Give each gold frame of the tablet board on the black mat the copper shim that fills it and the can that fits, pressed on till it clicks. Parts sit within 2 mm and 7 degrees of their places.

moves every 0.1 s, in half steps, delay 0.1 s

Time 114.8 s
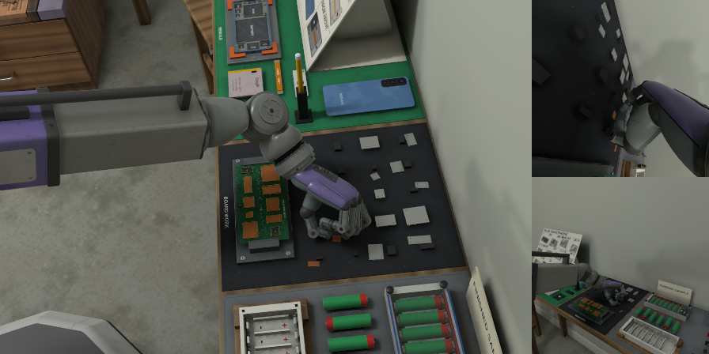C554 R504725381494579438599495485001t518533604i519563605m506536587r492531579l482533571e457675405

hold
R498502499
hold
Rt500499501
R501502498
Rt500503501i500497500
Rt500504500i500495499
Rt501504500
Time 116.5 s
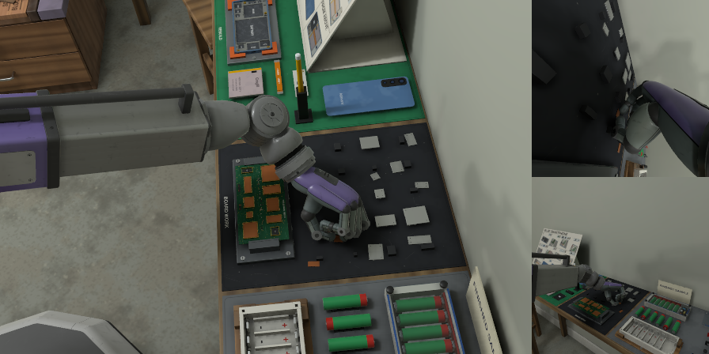C554 R504725381495579438599495485000t517538603i519559604m506536586r492531578l482532570e457676405

Rm500498496r500499496l501499496
R498500499m500498496r500499496l501499496
R498496499m500498496r500499496
R498492499m500499496r500499496l501500497
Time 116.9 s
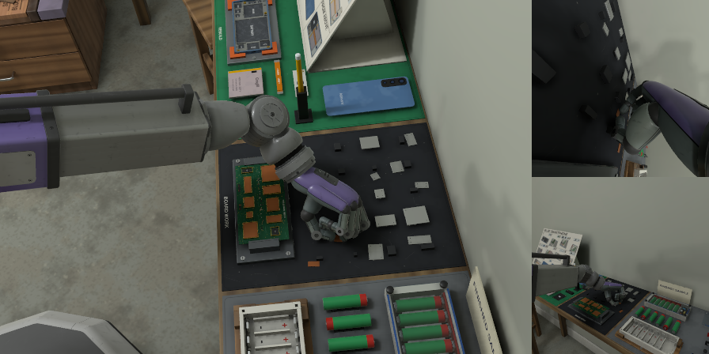C554 R504725381495579439599495485000t518538603i519559604m507533581r492530573l483531564e457676405

R498480499500498500500i500497499r500499496
R496460499500492500500i500498499m500501498r500500497l501500500
R494452498500482500500t500502500
R490456499500472500500m500501500r500501500
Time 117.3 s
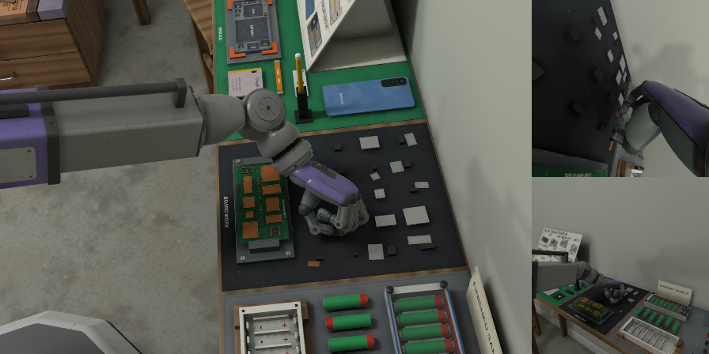C554 R504719381498579438600495491000t518538603i519559604m507533577r492529570l483531562e454670403

R485470500500464500500
R482486498500460500500
R480496498500460500500
R480498498500460500500
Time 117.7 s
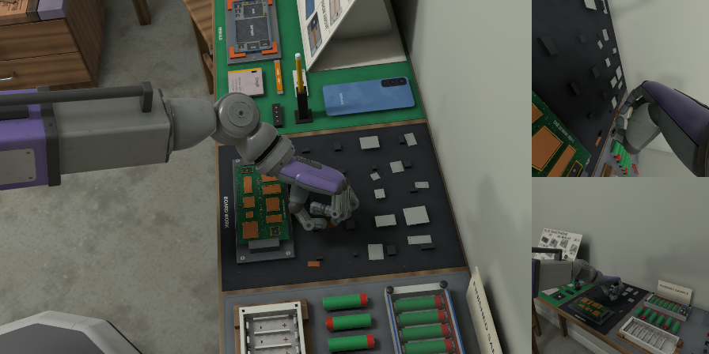C554 R501715381515578440598496519000t518538604i519559604m507534577r492530570l483531562e444666395

R479498500500462500500t500503498i501497499r499500499
R478500497502462501500r499500498
R477500499502460501500m500500499r500500497
R479500500502460501500l501500500
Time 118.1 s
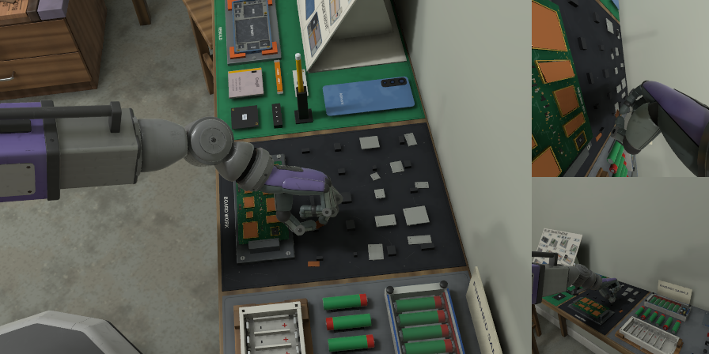C554 R497715382530579446590496543000t518538604i519559604m507534577r492530570l483531562e437666389

R479500500500460500500i500496498
R480500498500460500500m500499499l501500500
R480498498500462500500
R480498498501462503500
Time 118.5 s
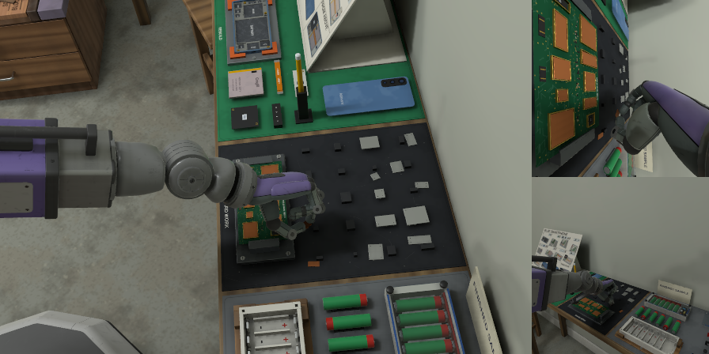C554 R493715382546578458571496570000t518538604i519558604m507533576r492530569l483530561e430665377

R479500500499460502500
R479500500500460500500
R479500500502460501500
R480498502502458501500
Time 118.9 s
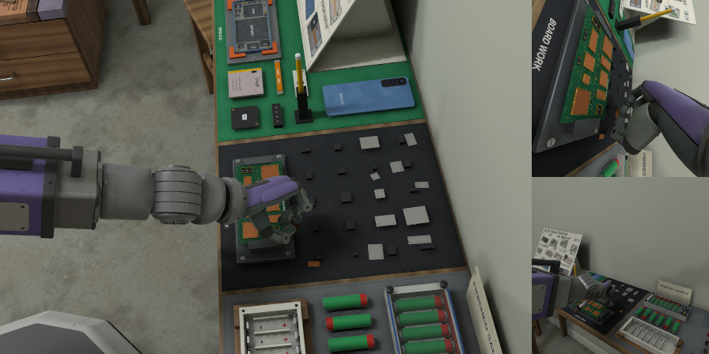C554 R489715383555579472549497587000t518538604i519558604m507533576r492530569l483530561e427665368

R480498502500458500500
R481498500500460500500
R479500500502460501500
R479502502502460501500
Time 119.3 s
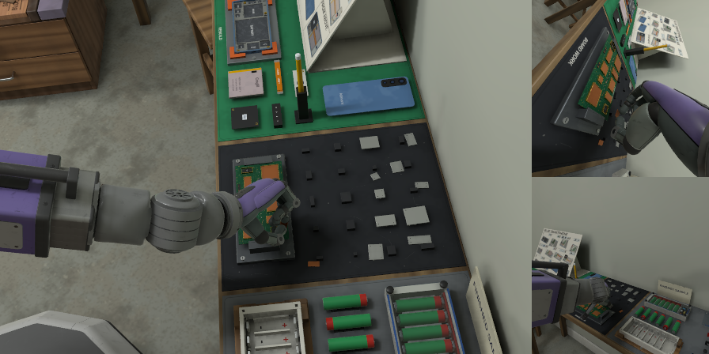C554 R485715384561578490521496598000t518538604i519558604m507533576r492530569l483530561e428665360

R481506500499460502500
R487510500499460502500
R492512500499468502500
R496514499
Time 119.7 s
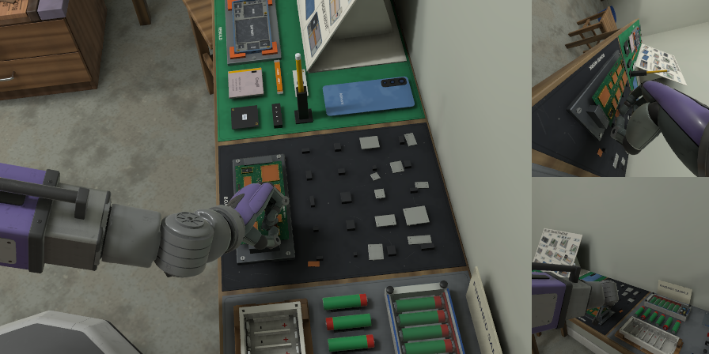C554 R482717385562579506494497600000t518538604i519558604m507533576r492530569l483530561e433666355

R498512499500496500500i501497498
R500508500t500502499m500500501r499500499
R500504500r499500500l500501502
Rm500501502
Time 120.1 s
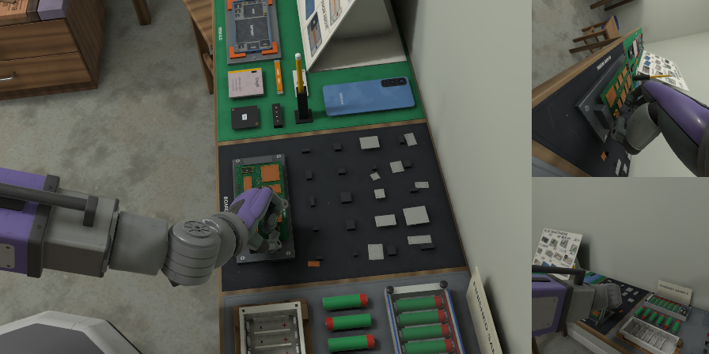C554 R482719385562578507492497600000t518537604i519558604m507533576r492530569l483530561e433668354

Ri500498499
hold
hold
hold
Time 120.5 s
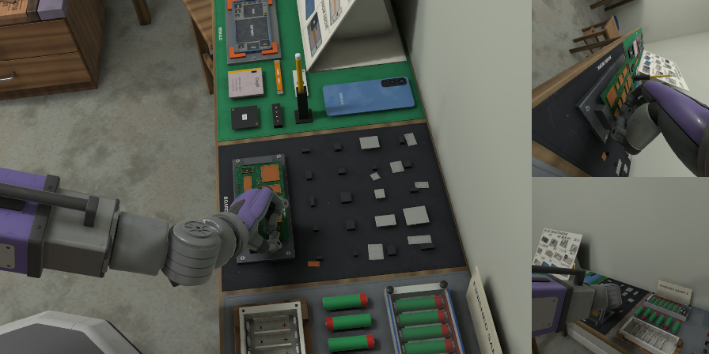C554 R482719385561579507492497600000t518537604i519558604m507534578r492530570l482531562e433668354

R501496498
R501496498500502500500
R503496499500504500500
R502500501
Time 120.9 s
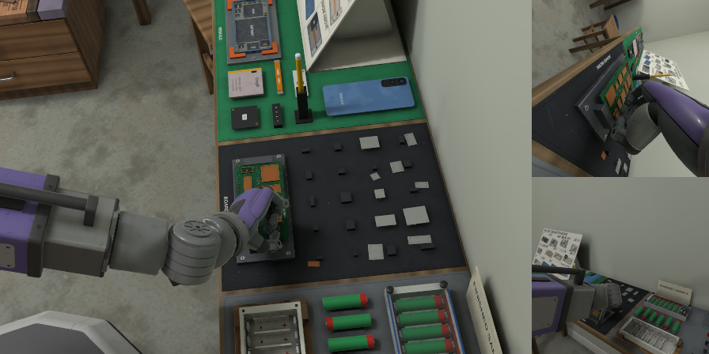C554 R482718384561579507493497600000t518537604i519558604m507534578r492530570l482531562e433668354

R501502498
R499502497
hold
hold
Rr500500499
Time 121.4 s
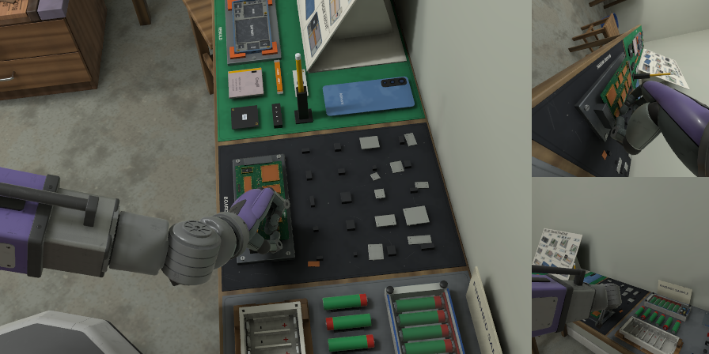C554 R483719384562579506494497600000t518537604i519558604m507534578r492530570l482531562e433668354

Rt500501500i500499500r500500499
Rt500499500i500501500r499500500l500500499
Rr499500500l500500499
Rt500498500i500502500m500500501r500500501l500500501
Rt500497500i499503500m500501503r500501503l501500504
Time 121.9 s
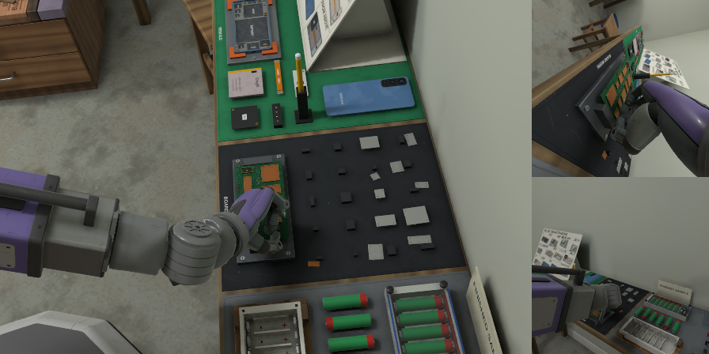C554 R483719384562579506494497600000t518537604i519559604m507534578r491530570l482531562e433668354

Rr500500505l500501506
Rm500501503r500500505l500501506
R500498500499500502500m500501503r500501503
R500494500493500510500m500501503r500501502
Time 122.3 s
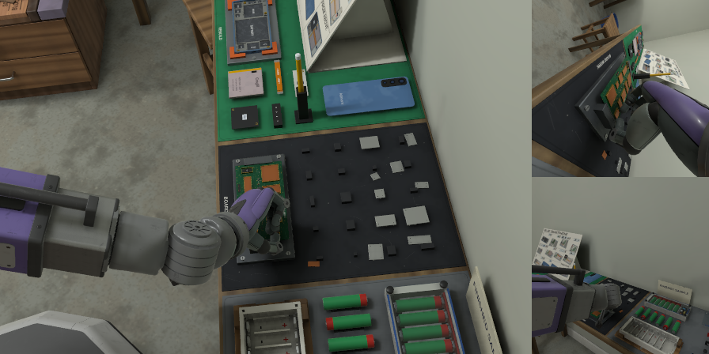C554 R483719384562579506494497600000t518534604i518562604m507535581r491530576l482531567e433668354

R500490500488500519500m499501503l500501502
R488492492484500524500m499501503
R477498487482500524500
R483504488489500515500m500501502l501500501
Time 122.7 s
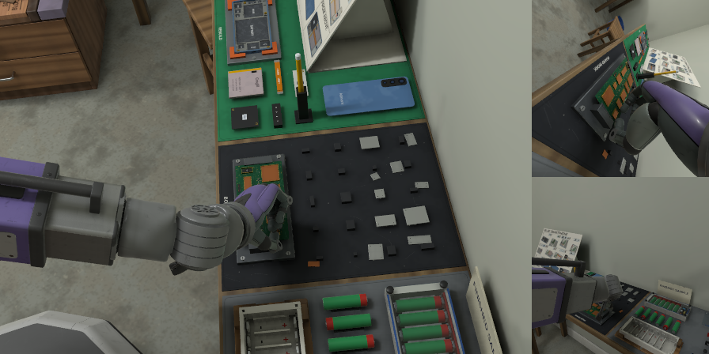C554 R482718384552586500494504600000t518534604i518562604m506536585r491531578l481532570e437664357

R495506494496500507500
hold
R502500501
R504498499
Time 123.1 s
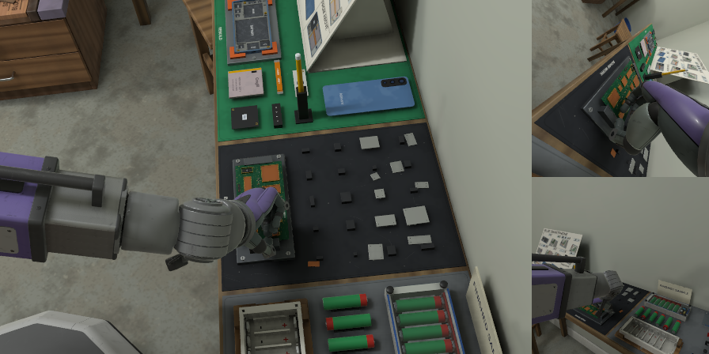C554 R479719382545589495494509599000t518534604i518562604m506536586r491531578l482532570e438662357

R507498498
R506494495
R503492490
R505494483
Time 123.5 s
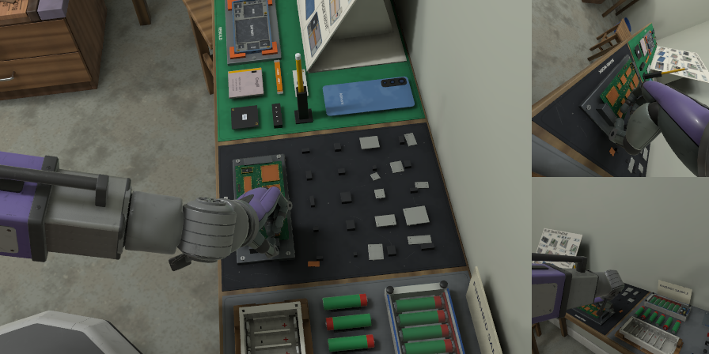C554 R481719382546589495494509599000t518534604i518562604m506536586r491531578l482532570e439662357

R510498480
R508502488
R503506499
R498504506
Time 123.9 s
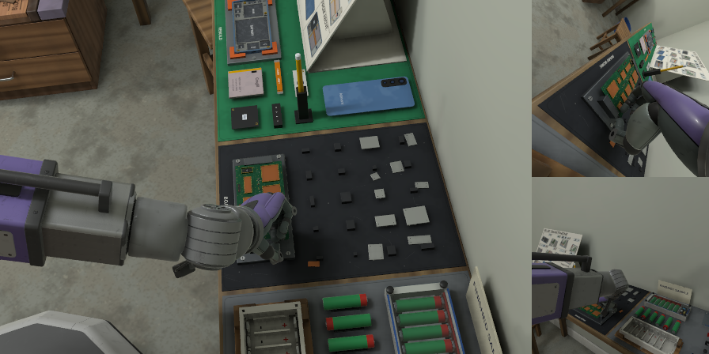C554 R482719379546589495493509599000t518534604i518562604m506536586r491531578l482532570e441662355

R498500508
R498500506
R498500506
hold
